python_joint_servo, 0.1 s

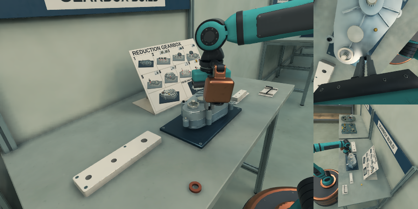R joints -17 -20 119 0 82 -113, 430 111 104, 0 -1 -100, -76 -65 0, 8. Camera 181 633 382, 62 -66 -42, -75 -65 -8
arm.servo_j([-0.295, -0.355, 2.072, -0.005, 1.425, -1.979])
arm.gripper.move(0.008)

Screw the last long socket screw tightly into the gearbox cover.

arm.servo_j([-0.290, -0.358, 2.075, 0.002, 1.421, -1.619])
arm.gripper.move(0.000)
